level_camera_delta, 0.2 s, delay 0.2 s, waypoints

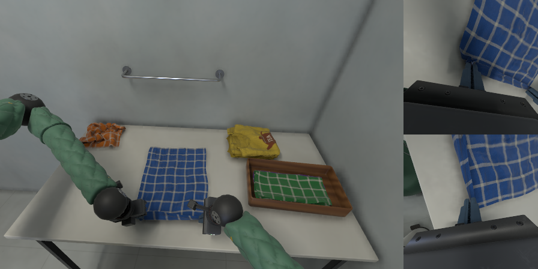R 15 718 375, -33 88 33, 5 -34 94, 2. L -217 717 386, 15 93 33, 97 -21 14, 3. Base. Camera 745, 1 64 77, 100 -2 0

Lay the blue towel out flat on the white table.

R500496494496500498526 L498494496496499499521 B500500500
